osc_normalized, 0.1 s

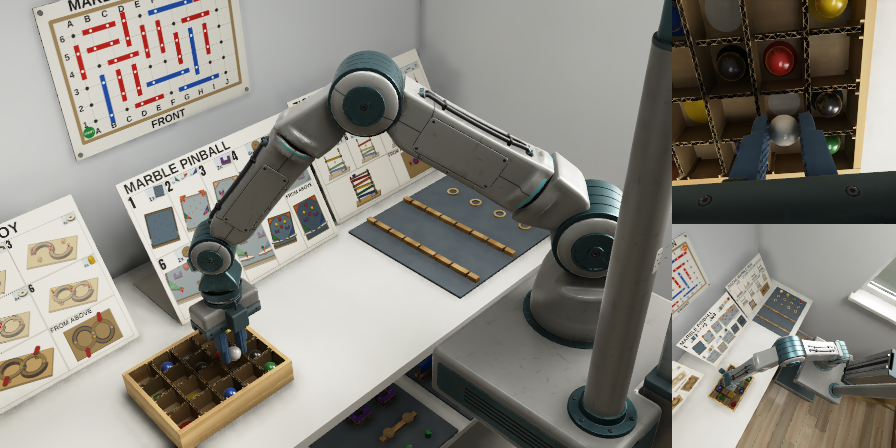R 479 383 836, -1 0 -100, 1 -100 0, 23. Base. Camera -375 842 1741, 63 -53 -57, -67 -74 -6

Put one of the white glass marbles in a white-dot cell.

[0.009, 0.000, -0.035, 0.000, 0.000, 0.000, 0.99, 0.000, 0.000, 0.000]
